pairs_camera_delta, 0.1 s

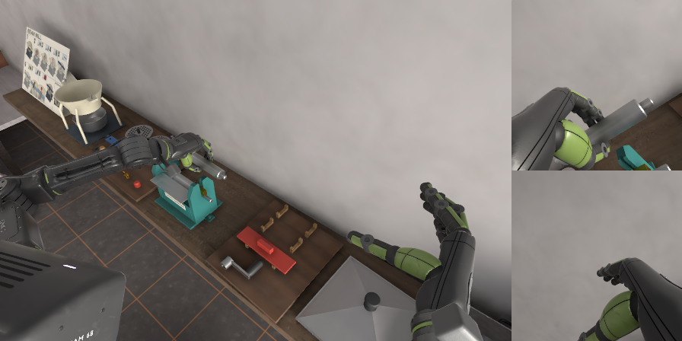R 178 58 440, -39 -46 79, 86 -49 15, 96, tips 15 -12 123, 21 106 124, 4 106 125, -13 107 122, -28 104 102. L -148 -22 967, 29 48 83, -60 76 -23, 22, tips 15 -26 124, 24 -63 126, 6 -63 125, -10 -42 56, -22 -42 51. Camera 837, -3 -73 -68

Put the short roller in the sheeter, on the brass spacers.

R: position x=+0 y=+0 z=+0 rotation rx=+0.1 ry=+0.0 rz=+0.0 | L: position x=-49 y=-11 z=+9 rotation rx=+0.7 ry=+0.0 rz=-0.7 grip=-15 thumb thumb_x=+3 thumb_y=-29 thumb_z=-11 index index_x=-3 index_y=+17 index_z=-7 middle middle_x=-1 middle_y=+14 middle_z=-6 ring ring_x=-1 ring_y=+0 ring_z=+1 little little_x=+1 little_y=+0 little_z=+0
